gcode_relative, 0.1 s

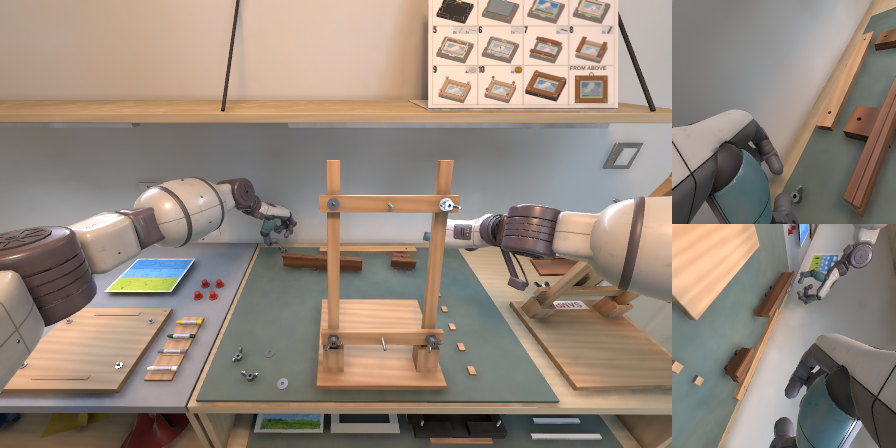R 825 -310 1045, 77 -34 -54, 36 93 -7, 14, tips 24 34 133, 26 83 135, 9 54 93. L 1005 194 920, 5 -1 -100, -78 62 -4, 14, tips 24 -34 133, 26 -82 135, 8 -55 93. Base. Head 0 30. Camera 218 0 1443, 87 0 -50, 0 -100 0

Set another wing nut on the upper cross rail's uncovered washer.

T1 G91 G1 X0.0 Y0.0 Z0.0 A0.0 B0.0 C0.0 S14.8
T2 G91 G1 X1.6 Y0.5 Z-7.8 A0.2 B0.9 C-0.5 S14.0
